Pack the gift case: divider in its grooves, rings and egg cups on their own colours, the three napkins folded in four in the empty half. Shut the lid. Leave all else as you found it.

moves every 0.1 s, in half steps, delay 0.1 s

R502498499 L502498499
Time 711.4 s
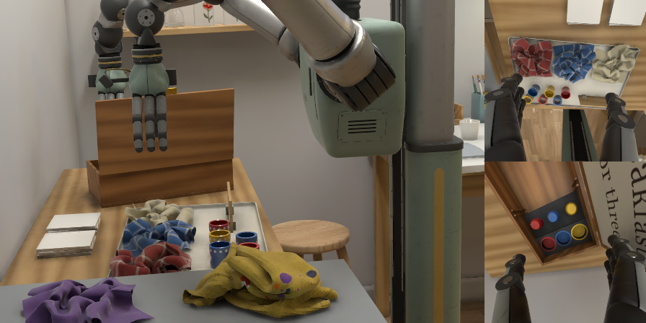C512 R417579737501600500504500400126t500425645i523574647m500574647r477574647e486493764 L454566627499600501495499600126t500576645i523426647m500426647r477426647e503478570

R502494499 L502494499
R502484499e495488496 L502484499e496486502
R503470501e496472497 L502470499e496472502
R504456500e498460496 L504458500e496460502
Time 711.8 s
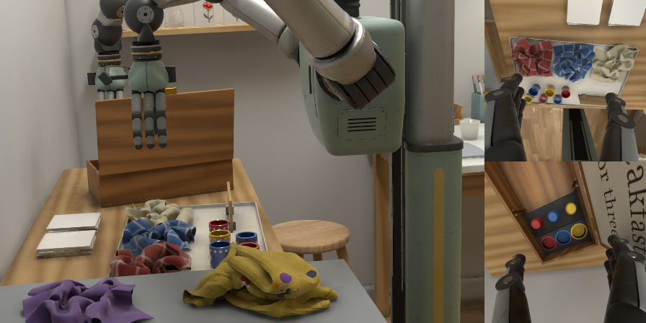C512 R417576737501600500505500400126t500425645i523574647m500574647r477574647e485492764 L453563627500600501495499600126t500576645i523426647m500426647r477426647e503476570

R504446500e497456495 L504448500e499456503
R502444499e496456493 L502446499e500454504
R502452499e496458493 L502452499e497456504
R502460499e495460496 L502460499e496460502
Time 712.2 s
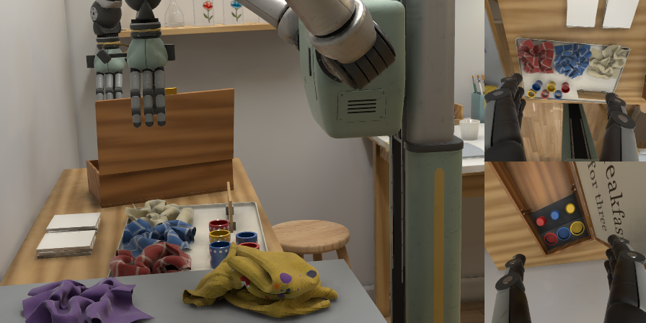C512 R417565737501600500505500400126t500425645i523574647m500574647r477574647e486482764 L454552627499600501495499600126t500576645i523426647m500426647r477426647e503467570

R502456499e495458496 L502456499e496460502
R504456498e495460496 L502458499e496460502
R504456498e495460496 L504458498e496460502
R502458499e495460496 L504458498e496460502
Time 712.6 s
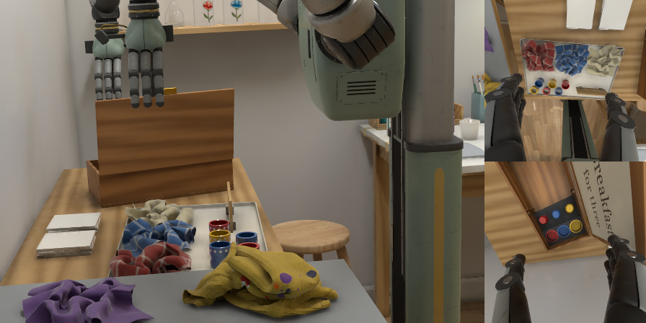C512 R417556737501600500505500400126t500425645i523574647m500574647r477574647e486473764 L453543627500600501495499600126t500576645i523426647m500426647r477426647e503458570

R502458499e495460496 L502458499e496460502
R503458501e495462496 L502460499e495460503
R503466501e495464498 L502466499e494462501
R504480498e495476498 L504480500e492476502
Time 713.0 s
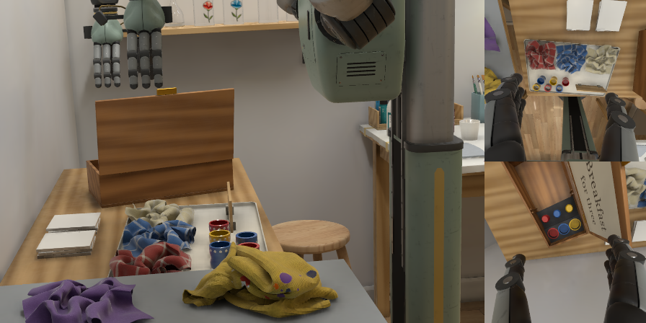C512 R417548737501600500505500400126t500425645i523574647m500574647r477574647e486464764 L453535627499600501495499600126t500576645i523426647m500426647r477426647e503448570

R504492498
L502498499
hold
hold
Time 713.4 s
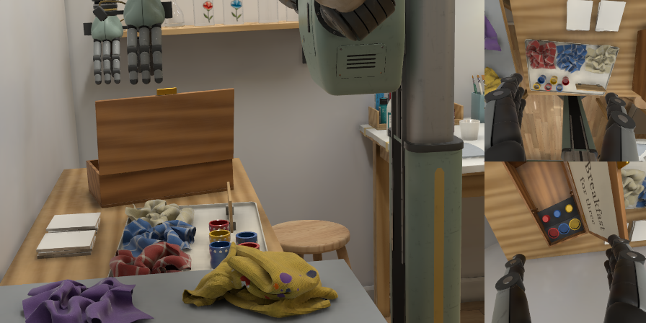C512 R417547737501600500504500400126t500425645i523574647m500574647r477574647e485461764 L453533627500600501495499600126t500576645i523426647m500426647r477426647e502445570

hold
R508496494500496500500t500503500i500497500m500497500r500497500 L503498496
R515498485500492500500t500506500i500494500m500494500r500494500 L502500492
R526498472501484502500t500509500i500491500m500491500r500491500 L502500487
R536496462501478502500t500510500i500490500m500490500r500490500 L502500483
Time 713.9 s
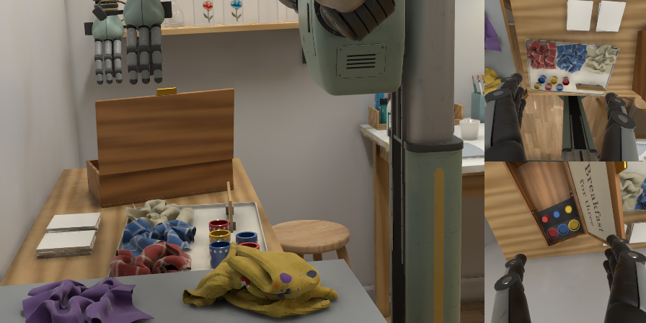C512 R418546735501600500507500400125t500427645i523570647m500570647r477570647e486460764 L453533627500600501495499600126t500576645i523426647m500426647r477426647e503445570

R546494450500472500500t500510500i500489500m500489500r500489500 L501500477
R552496445500468500500t500508500i500489500m500489500r500489500 L500502470
R553496442500466500500t500506499i500489499m500489499r500489499 L500504466
R556496443500464500500t500506499i500489499m500489499r500489499 L500506462
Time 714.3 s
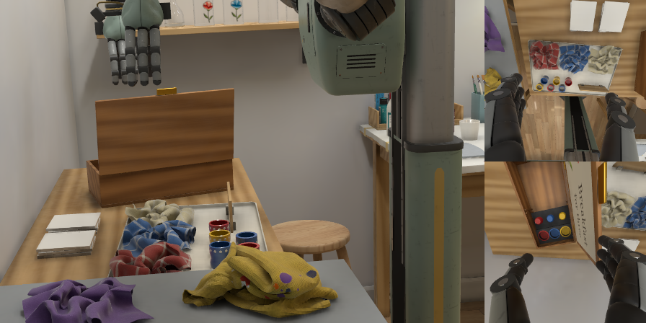C512 R427546726500600500527500404101t500439646i523558647m500558647r477558647e488458766 L453534622500600501495499600126t500576645i523426647m500426647r477426647e504446567

R554496444500466500500t500506500i500489500m500489500r500489500e504486491 L500504457
R552496445500466500500t500508499i500489500m500489500r500489500e504484486 L500504454
R553496442500466500500t500509499i500489500m500489500r500489500e501486486 L500506453
R555496441499466498500t500510500i500488500m500488500r500488500e499490485 L499506451
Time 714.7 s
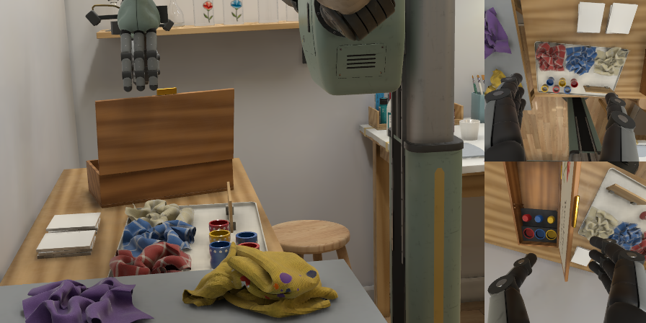C512 R439545713500600501551501414082t500445645i523545647m500545647r477545647e490455765 L452535613499600501495499600126t500576645i523426647m500426647r477426647e507448561

R553496442499466498500t500510500i500489500m500489500r500489500e497490481 L499506451
R552498445500466500500t500510500i500495500m500495500r500495500e497490481 L500506453
R553504447500466500500t500510500i500496500m500496500r500496500e493490479 L498506454
R554510448500466500500t500510500e490494478 L498506454
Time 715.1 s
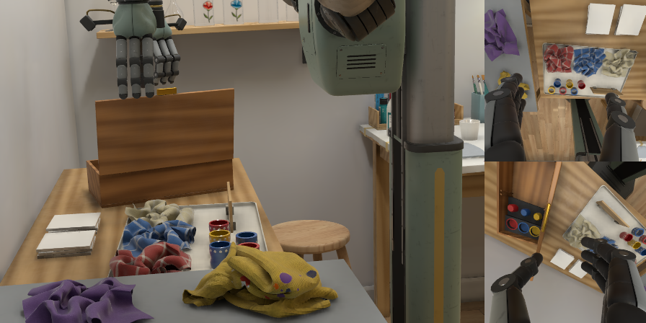C512 R450545701500600501572501430059t500455645i523533646m500533646r477533646e490453761 L452537602499600501495499600126t500576645i523426647m500426647r477426647e510450555

R553518451500466500500t500501500i500499500m500499500r500499500e487498475 L498506454
R553526451499466498500t500508499i500494499m500494499r500494499e485500472 L500506453
R552530454499466498500t500501500i500499500m500499500r500499500 L500504453
R552532454500464500500t500505500 L498504454
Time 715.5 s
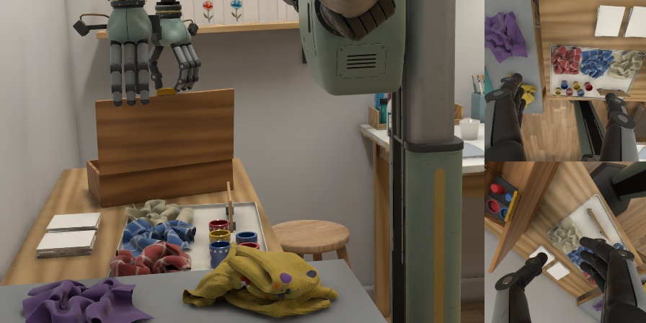C512 R461549690500600501587501451051t500462645i523531646m500531646r477531646e488451756 L451538592499600501495499600126t500576645i523426647m500426647r477426647e513452551

R552532454498466501500t500506499i500499500m500499500r500499500 L498504454
R553534456497466499500t500514497i500494499m500494499r500494499 L500506453e507504492
R552536456499468498500t500502500i500501500m500501500r500501500 L500506454
R551540459500470500500 L500504457
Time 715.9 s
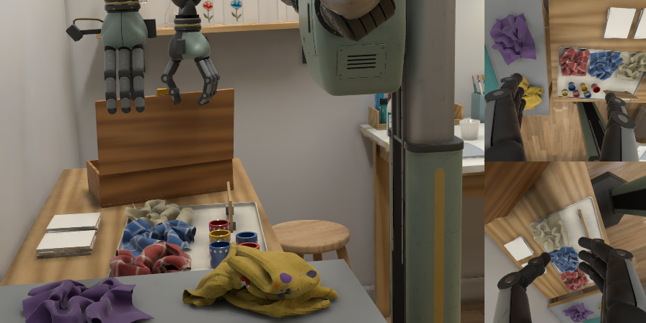C512 R472556680500600500597500476041t500469644i523528646m500528646r477528646e483452747 L450540581499600501495499600126t500576645i523426647m500426647r477426647e516454547

R547552466500472500500 L498504458
R542564473500476500500e469528446 L500504462499500498500
R536578483500484500500e465538448 L498504467
R532586492498488501500e464550454 L498502476
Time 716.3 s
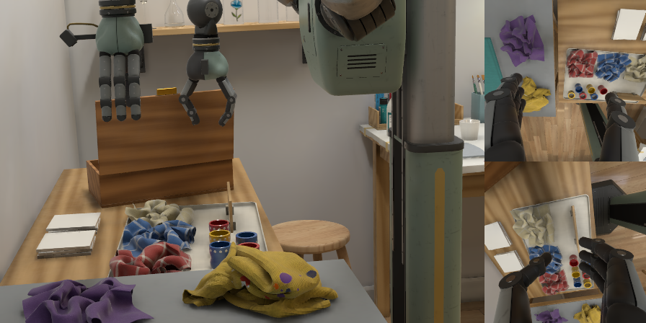C512 R482568672500600501600500496043t500469645i523530646m500530646r477530646e477457735 L449541571500600501495499600126t500576645i523426647m500426647r477426647e518456544

R528584497498490501500e466554457 L500500479
R523570497498494501500e473550462 L500500484
R519552497500496500500 L503500489
R511532499 L503500494
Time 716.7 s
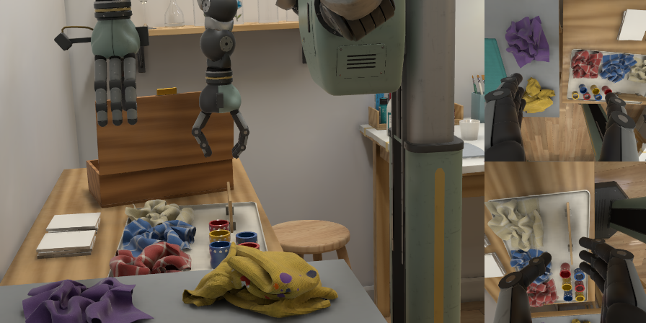C512 R488585670500600500600500503044t500469645i523530646m500530646r477530646e470467725 L449542566500600500495500600126t500576645i523426647m500426647r477426647e519457543

R505512502
R504504503
hold
hold
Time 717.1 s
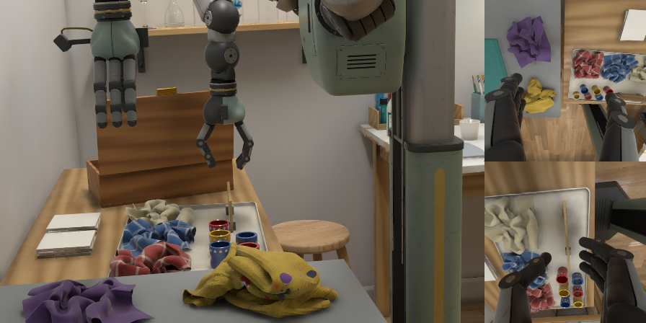C512 R489590669500600501600500504044t500468645i523530646m500530646r477530646e469471723 L449542565500600500495500600126t500576645i523426647m500426647r477426647e519457543

hold
hold
R502498504 L504496503
R502496504 L505494504
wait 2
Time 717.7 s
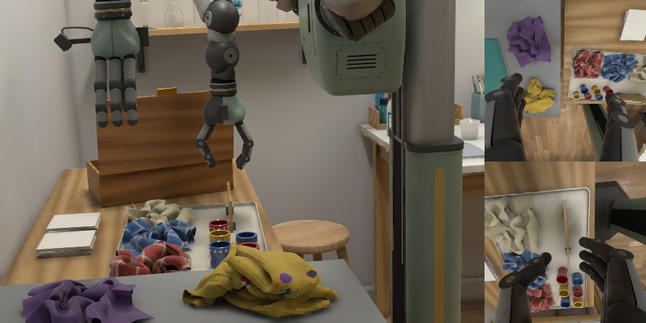C512 R489590669500600501600500504044t500468645i523530646m500530646r477530646e469470723 L449542565500600500495500600126t500576645i523426647m500426647r477426647e519457543

hold
R504504503t500503500i500497500m500497500r500497500
R504510503t500504500i500496500m500496500r500496500
R504520503t500504500i500496500m500496500r500496500
R505528502t500504500i500496500m500496500r500496500
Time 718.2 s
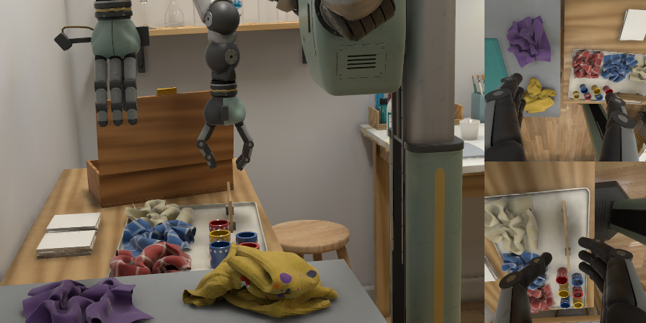C512 R489591670500600501600500504040t500470645i523528646m500528646r477528646e468471723 L449542565500600500495500600126t500576645i523426647m500426647r477426647e519457543

R505534502t500501500i500501500m500501500r500501500
R505538502t500508498i500496499m500496499r500496499
R505538502t500501500i500499500m500499500r500499500
R504536503t500503500
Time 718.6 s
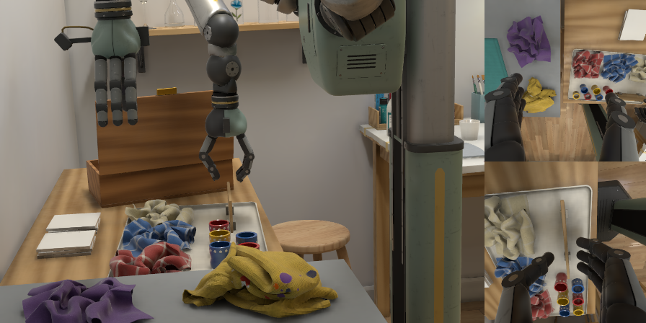C512 R490598670500600501600500504035t500474644i523526646m500526646r477526646e466477720 L449542565500600500495500600126t500576645i523426647m500426647r477426647e519457543

R501530502t500511497i500494499m500494499r500494499e494522492
R503528501t500500501i500499501m500499501r500499501e494518492
R501522502t500505499i500497500m500497500r500497500e494518494
R504518503t500495502i500501501m500501501r500501501e495516498
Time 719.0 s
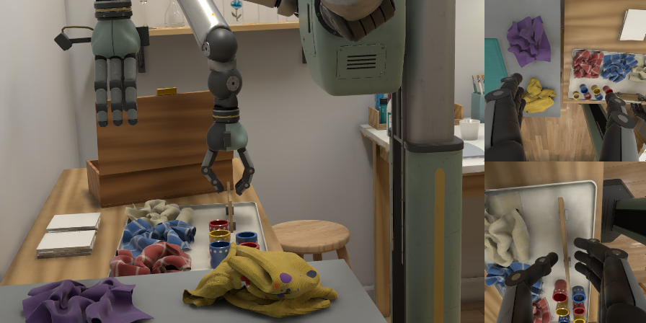C512 R490605670500600501600500504023t500480643i523522646m500522646r477522646e465483718 L449542565500600500495500600126t500576645i523426647m500426647r477426647e519457543

R501512502e497512499
R501508502e498508501
Re498504501
hold
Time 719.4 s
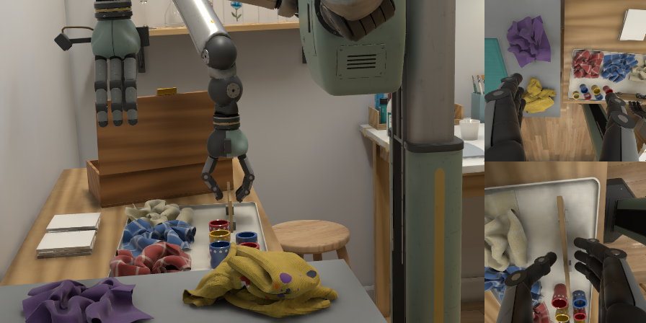C512 R490608670500600501600500504028t500477645i523522647m500522647r477522647e464486717 L449542565500600500495500600126t500576645i523426647m500426647r477426647e519457543

hold
R503500501
Rt500502500i500498500m500498500r500498500
Rt500505500i500495500m500495500r500495500
hold
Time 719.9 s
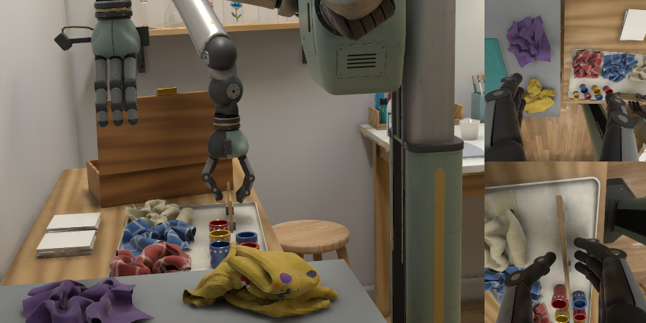C512 R490609669500600501600500504028t500476645i523522647m500522647r477522647e464486717 L449542565500600500495500600126t500576645i523426647m500426647r477426647e519457543

Rt500505500i500495500m500495500r500495500
Rt500505500i500495500m500495500r500495500
Rt500505500i500495500m500495500r500495500
Rt500505500i500495500m500495500r500495500
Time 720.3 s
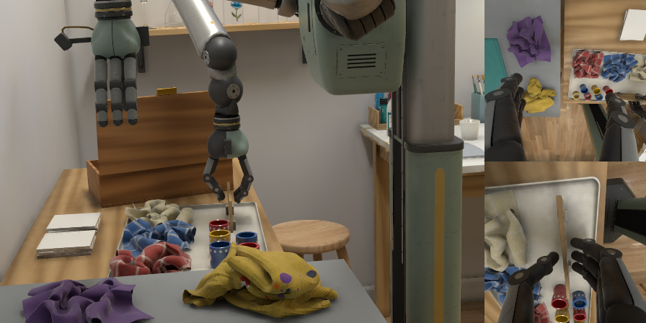C512 R490609669500600501600500504017t500481645i523517647m500517647r477517647e464486717 L449542565500600500495500600126t500576645i523426647m500426647r477426647e519457543

Rt500505500i500495500m500495500r500495500
Rt500505500i500495500m500495500r500495500
Rt500505500i500495500m500495500r500495500
Rt500505500i500495500m500495500r500495500
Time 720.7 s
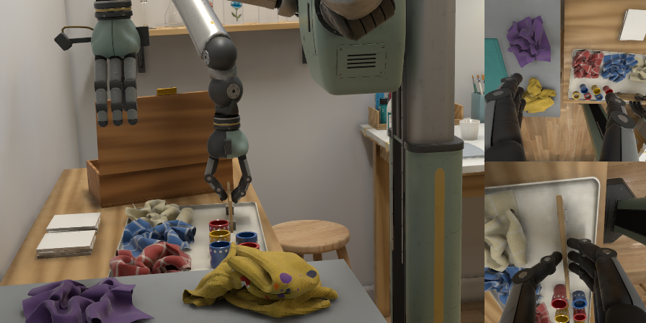C512 R490609669500600501600500504006t500487645i523511647m500511647r477511647e464486717 L449542565500600500495500600126t500576645i523426647m500426647r477426647e519457543

Rt500500499i500494500m500494500r500497500
Rt500508496i500496498m500496498r500496498
Rt500516492i500493496m500493496r500493496
Rt500523488i500491495m500491495r500490495
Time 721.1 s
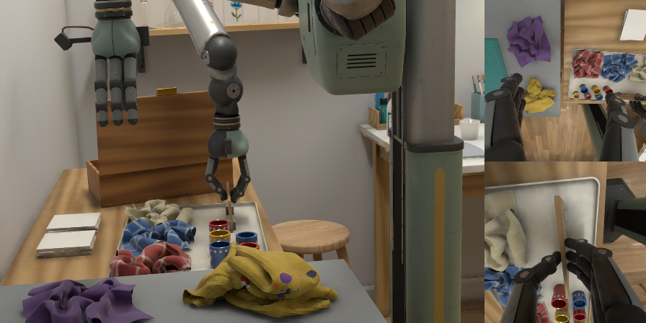C512 R490609669500600501600500504003t500487645i523507647m500507647r477508647e464486717 L449542565500600500495500600126t500576645i523426647m500426647r477426647e519457543

Rt500521489
Ri500490495m500490495
hold
hold
